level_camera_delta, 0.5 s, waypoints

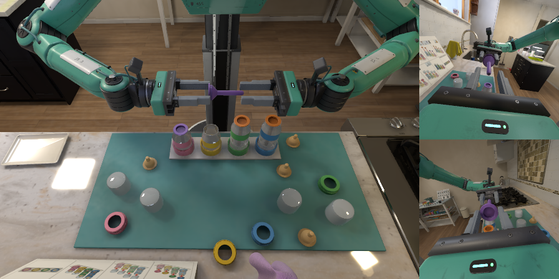R -18 380 426, 100 1 -1, -1 0 -100, 42. L 78 382 425, -100 -1 2, 2 -1 100, 40. Base. Camera 668, -2 80 60, 100 2 0

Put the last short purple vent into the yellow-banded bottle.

R494517506501500534492 L560529507513499469500 B500500500
